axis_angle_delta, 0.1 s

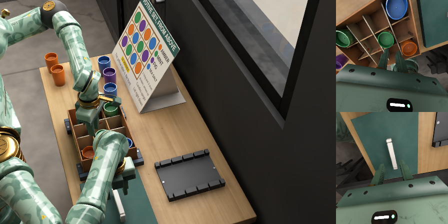R 388 -343 114, 1 -1 -100, 99 -15 1, 40. L 419 -89 125, 0 0 -100, -72 -70 0, 20. Base. Camera 132 -1102 1258, 34 61 -71, 88 -47 2

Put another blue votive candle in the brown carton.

right position: 0.0 0.0 0.0; rotation: -0.84 0.55 -0.04 0.1
left position: 2.9 4.3 0.4; rotation: 0.76 0.65 -0.03 0.3
